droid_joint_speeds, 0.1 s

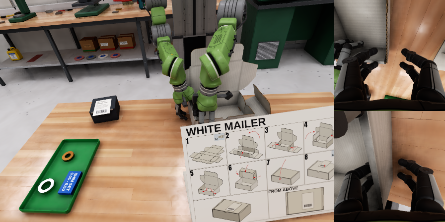R joints -10 -3 22 73 159 110 -119, 454 -67 22, -2 25 -97, 8 -97 -25, 39, tips 19 -28 147, 18 28 147, -18 28 147, -18 -28 146. L joints -21 41 8 36 155 108 -8, 575 -33 88, -11 -12 -99, 99 9 -13, 52, tips 18 34 147, 18 -34 147, -18 -35 146, -18 34 147. Torso joints 822. Base. Camera 1128 -104 601, -77 -8 -63, -2 99 -10

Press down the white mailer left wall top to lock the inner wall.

[0.00, -0.06, 0.02, 0.07, -0.01, 0.02, 0.00, 0.69, 0.000, 0.000, 0.000, 0.000, 0.000, 0.000, 0.000, 0.000, 0.000, 0.000, 0.000, 0.000, 0.07, -0.37, 0.62, 0.33, -0.59, 0.94, -0.67, 0.66, 0.000, 0.000, 0.000, 0.000, 0.000, 0.000, 0.000, -0.020, 0.000, 0.000, 0.000, 0.000, 0.001, 0.000, 0.000, 0.00]
